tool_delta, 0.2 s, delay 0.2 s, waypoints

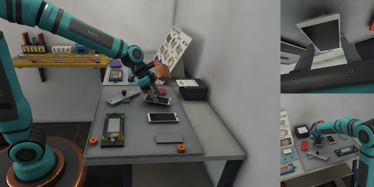R 95 425 733, 56 81 -18, 30 0 96, 58. Camera 473, 1 49 87, 100 -3 0

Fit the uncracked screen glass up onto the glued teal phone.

R503472479487500483496
